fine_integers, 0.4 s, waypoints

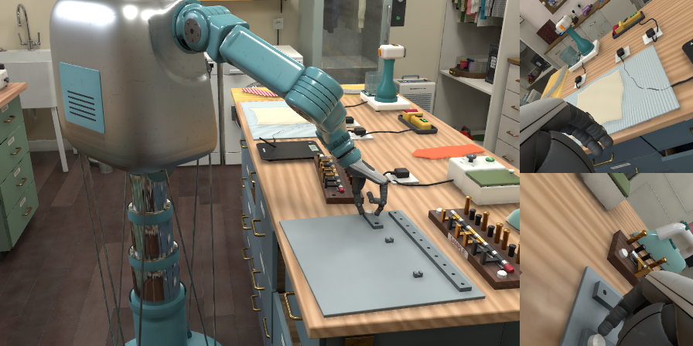R 306 -527 29, -17 -11 -98, 56 -83 0, 13, tips 15 27 124, 15 66 126, 7 44 74. L 481 320 223, 0 0 -100, -97 26 0, 60, tips 15 -9 125, 21 -84 126, 4 -85 125. Base. Camera -800 -1141 632, 69 62 -37, 67 -74 0
30631,-52714,2928,29353,8902,-3040,1265,1532,2716,12412,1516,6606,12553,656,4355,7379,48138,32002,22310,-19094,24939,-17,5985,1494,-921,12459,2103,-8357,12584,412,-8454,12513,0,0,0

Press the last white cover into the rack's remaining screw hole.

30620,-52665,2985,29353,9016,-2895,569,1536,3283,12417,1505,6506,12543,649,4304,7367,48147,31977,22261,-19094,24940,-17,6004,1499,-896,12458,2099,-8379,12584,416,-8461,12508,-3,8,6
